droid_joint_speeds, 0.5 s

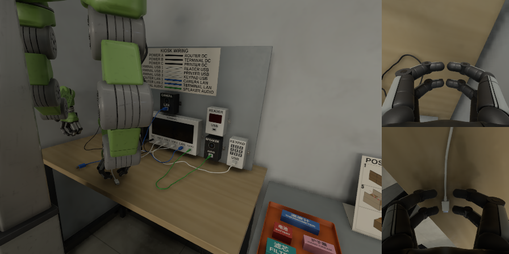R joints -56 -30 52 76 135 125 -142, 251 56 869, -2 -5 -100, 90 -43 0, 26, tips 18 -21 131, 18 21 130, -18 21 131, -18 -21 130. L joints 53 -3 50 53 139 123 4, 359 560 922, 4 1 -100, -17 99 0, 3, tips 19 10 131, 18 -10 130, -18 -10 130, -18 9 131. Torso joints 819. Base. Camera -247 -581 1336, 85 46 -28, 49 -87 6

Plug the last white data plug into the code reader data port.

[0.01, 0.06, -0.13, -0.03, 0.11, -0.18, 0.12, 0.79, 0.000, 0.000, 0.000, 0.000, 0.000, 0.000, 0.000, 0.000, 0.000, 0.000, 0.000, 0.000, 0.00, 0.00, 0.00, 0.00, 0.00, 0.00, 0.00, 0.97, 0.000, 0.000, 0.000, 0.000, 0.000, 0.000, 0.000, 0.000, 0.000, 0.000, 0.000, 0.000, 0.000, 0.000, 0.000, 0.000]
